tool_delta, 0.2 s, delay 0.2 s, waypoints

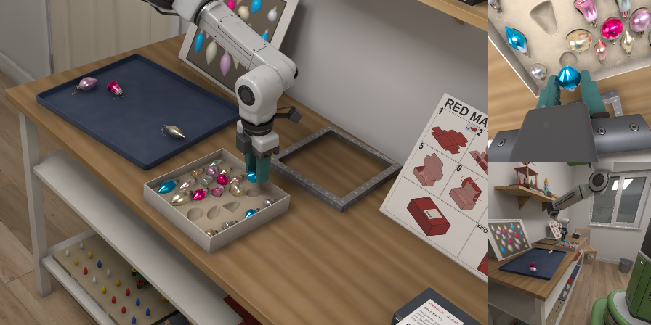R 116 1010 1364, 9 99 6, -55 0 83, 31. Base. Camera 1087, 5 59 81, 100 -9 0

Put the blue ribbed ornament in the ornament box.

R504500536500488500498 B500500500
